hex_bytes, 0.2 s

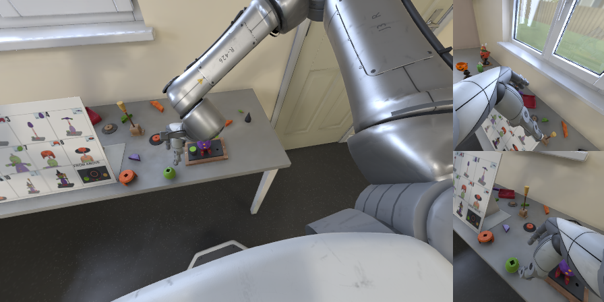R -181 440 320, -34 91 -22, -48 3 88, 37, tips 13 14 134, 16 88 136, 6 47 80, -11 43 71. L -500 79 339, 27 71 65, 94 -5 -33, 104, tips 9 10 133, 25 -112 135, 6 -113 135, -11 -113 131. Base. Camera 551, 0 80 60, 100 0 0

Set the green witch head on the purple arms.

7DF7EB9A481D7E97B3A1C8067F48018008138008008008008008008007FF8027FC800800800000800800800800800800800800800800800800800800800
